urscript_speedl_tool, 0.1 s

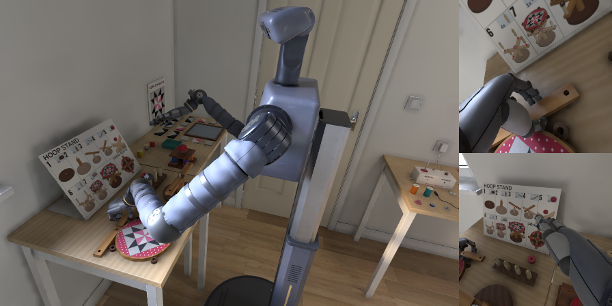R -240 546 1194, -11 77 -63, -99 0 17, 30, tips 56 104 74, 27 143 97, 5 153 102, -17 145 97, -40 120 88. L -365 784 825, 1 100 6, 98 0 -18, 28, tips 15 -24 125, 24 -67 126, 6 -67 126, -10 -40 66, -21 -39 60. Base. Camera 1650, 4 48 88, 100 -8 0

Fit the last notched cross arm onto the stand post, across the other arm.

speedl(in_tool([0.000, 0.000, 0.000, 0.00, 0.00, 0.00]), a=5) # right
rq_move(176) # right
set_thumb([0.000, 0.000, 0.000]) # right
set_index([0.000, 0.000, 0.000]) # right
set_middle([0.000, 0.000, 0.000]) # right
set_ring([0.000, 0.000, 0.000]) # right
set_little([0.000, 0.000, 0.000]) # right
speedl(in_tool([0.000, 0.000, 0.000, 0.00, 0.00, 0.00]), a=5) # left
rq_move(225) # left
set_thumb([0.009, -0.128, -0.037]) # left
set_index([-0.009, 0.050, -0.018]) # left
set_middle([0.000, 0.050, -0.027]) # left
set_ring([0.001, 0.000, -0.017]) # left
set_little([-0.002, -0.010, -0.021]) # left
set_base([0.000, 0.000, 0.00])
